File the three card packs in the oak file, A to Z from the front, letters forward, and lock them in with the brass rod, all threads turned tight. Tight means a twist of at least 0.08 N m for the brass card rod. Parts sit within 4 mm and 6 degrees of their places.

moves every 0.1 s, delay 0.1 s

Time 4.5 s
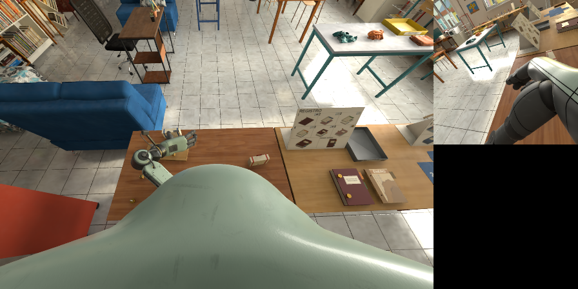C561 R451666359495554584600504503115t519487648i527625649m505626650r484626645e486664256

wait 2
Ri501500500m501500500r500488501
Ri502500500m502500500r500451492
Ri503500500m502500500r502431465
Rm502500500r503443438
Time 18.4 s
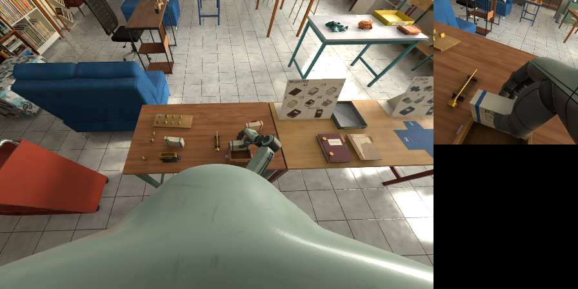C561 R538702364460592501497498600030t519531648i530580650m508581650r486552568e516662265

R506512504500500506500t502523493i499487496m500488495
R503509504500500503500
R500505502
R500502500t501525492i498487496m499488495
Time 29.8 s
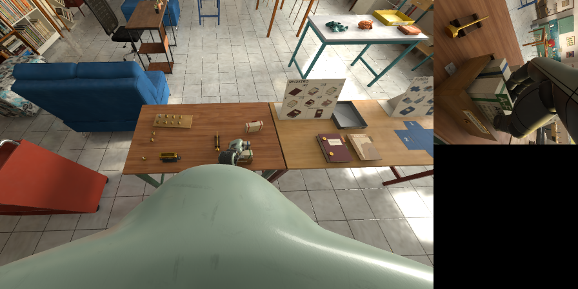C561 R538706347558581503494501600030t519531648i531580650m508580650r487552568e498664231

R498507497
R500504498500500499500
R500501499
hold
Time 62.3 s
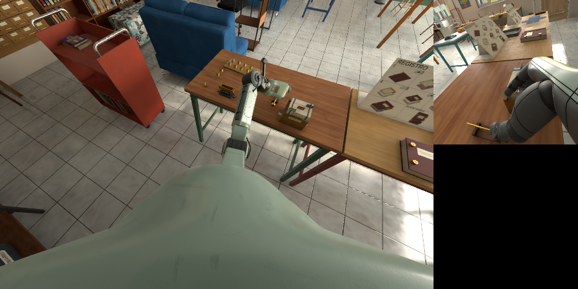C561 R589643421537564567587500452038t519517648i520596650m508552589r487548580e518636315

R500519500e500519500
R500517500e500519501
R500519500e500520500
R500520500e500520500
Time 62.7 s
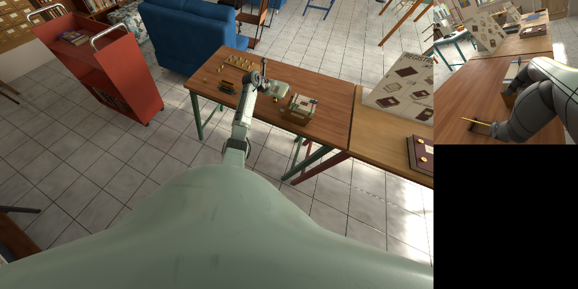C561 R589643421537564567587500452038t519517648i520596650m508552589r487548580e518636315

R500520500e500520500
R500520500e500520500
R500520500e500520500
R500518500e500520500
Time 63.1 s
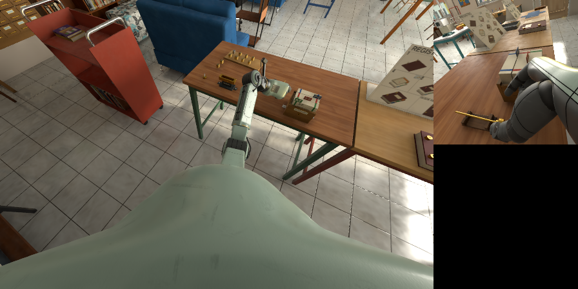C561 R589643421537564567587500452038t519517648i520596650m508552589r487548580e518635315

R500515500e500519501
R500510500e500515501
R500506500e500508501
hold
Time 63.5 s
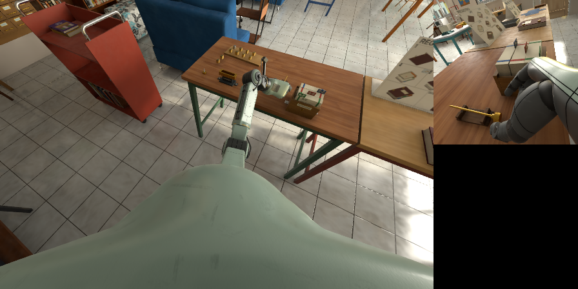C561 R589641421537564567587500452038t519517648i520596650m508552589r487548580e519634316

hold
hold
hold
R504512504t500503500i500498500
R509522509t500505500i500495500
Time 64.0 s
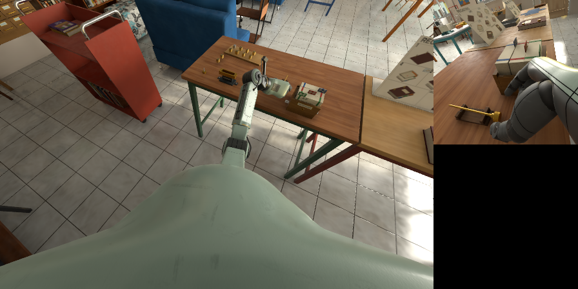C561 R590643422537564567587500451038t519517648i520596650m508552589r487548580e519634316

R511524511t500505500
R509521510t500504500i500495500
R507518508t500503500i500495500
R505513507t500503500i500495500
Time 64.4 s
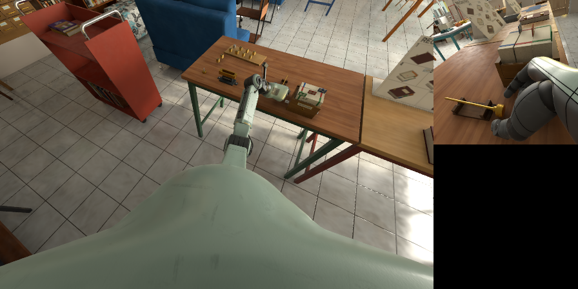C561 R594652426537564567587500451029t519523648i520589650m508552589r487548580e521631318

R502508504t500503500i500495500
Rt500504500i500494500
Ri500494500
R500500500499500500500t500504500i500494500
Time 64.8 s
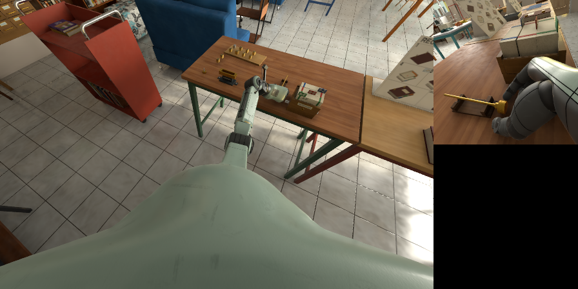C561 R594654428537564567587500451022t519527649i520583650m508552589r487548580e521630319

Rt500504500i500494500
Rt500504500i501494500
Rt500504500i501494500
Rt500504500i501494500
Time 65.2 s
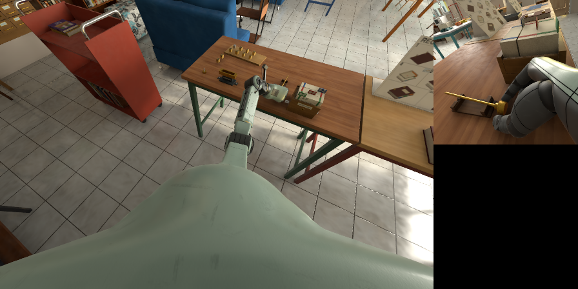C561 R594655428537564567587500451015t520530649i521576650m508552589r487548580e521629319

Rt499504500i500494500
Rt499501500i500498499
R500499500t500507498i501492497m500500499r500500499
R500497500t501514496i502486495m500500496r500500496
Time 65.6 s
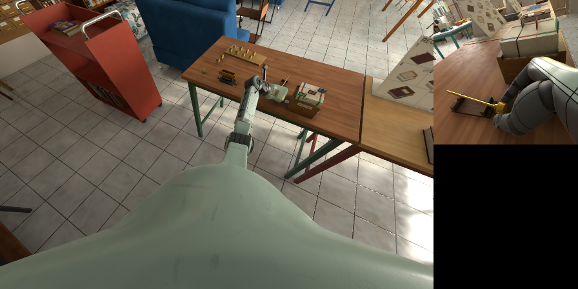C561 R594654427537564567587500451011t520532649i521573650m508553589r487548579e521629319

R500493500t502518495i503482494
R500489500m500500496r500500496
R500484500t502517496i503482494m500500496r500500497
R500480500m500500496r500500497
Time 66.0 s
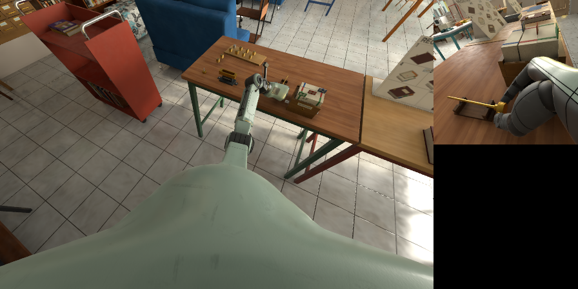C561 R594650427537564567587500452009t519534648i521572650m508553584r487549574e521629320

R500479500m500500496r500501497
R500480500
R500488500m500500496r500501497
R500496500
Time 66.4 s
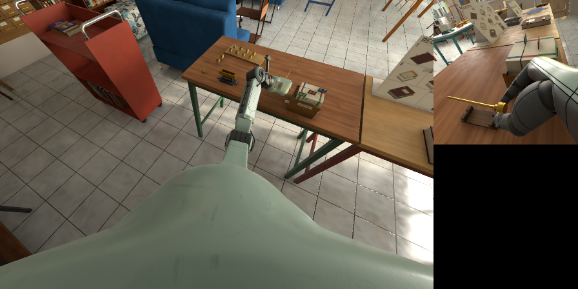C561 R594642428537564567587500452009t519534648i521572650m508553579r487550571e522627321

Rm500500497r500501497
Rm500501498
R499498498
R494487488m500501499r499501499
R488476477
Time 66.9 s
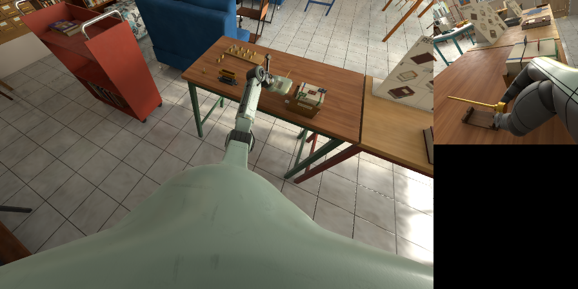C561 R594641426537564567587500452010t519534648i521572650m508554576r487551568e521629320

R485470469
R485469464
R485470461500499500500
R486471457499499501500
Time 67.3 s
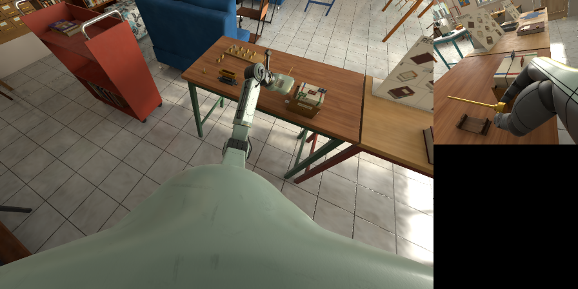C561 R588628412537564567588500452010t519534648i521572650m508554576r486551567e518637312

R487473452
R488478447
R490485444499500500500
R494492442498499501500
